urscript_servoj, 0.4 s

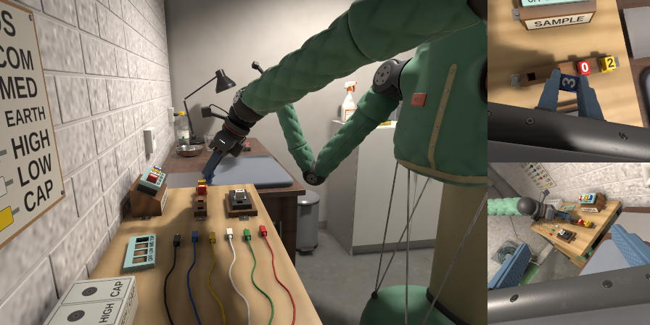R joints 19 29 34 132 -90 92 6, 583 -422 301, 64 73 -23, 63 -68 -38, 110. L joints 107 29 -116 106 -112 47 59, 837 -21 101, 49 -28 -82, -50 -86 0, 23. Torso joints 572. Base. Camera 947 764 320, -25 -94 -25, -97 26 -2
servoj([0.3291, 0.5080, 0.5949, 2.2960, -1.5632, 1.6022, 0.1070]) # right
rq_move(0) # right
servoj([1.8621, 0.5046, -2.0205, 1.8452, -1.9521, 0.8153, 1.0288]) # left
rq_move(202) # left
set_torso([0.572])
set_base([0.000, 0.000, 0.0000])

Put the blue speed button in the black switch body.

servoj([0.3277, 0.5073, 0.5960, 2.2947, -1.5629, 1.6023, 0.1048]) # right
servoj([1.8327, 0.5838, -1.9911, 1.8487, -1.5661, 0.6497, 0.2233]) # left
rq_move(255) # left
